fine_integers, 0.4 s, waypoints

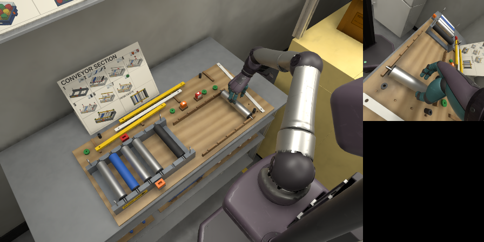R 503 -306 83, 0 -9 -100, -1 100 -9, 42, tips 15 18 125, 24 76 126, 7 76 126, -10 40 66, -21 39 60. Base. Camera 8 420 1130, 44 -33 -83, -61 -79 -1
50257,-30584,8336,214,-31347,1365,4240,1496,1827,12488,2422,7551,12569,655,7584,12564,-998,4025,6599,-2142,3891,5972,0,0,0

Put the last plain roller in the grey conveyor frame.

50329,-30370,8343,214,-31348,1361,4272,1519,1879,12491,2425,7481,12571,652,7591,12561,-1002,3974,6563,-2069,3895,5940,-15,22,1
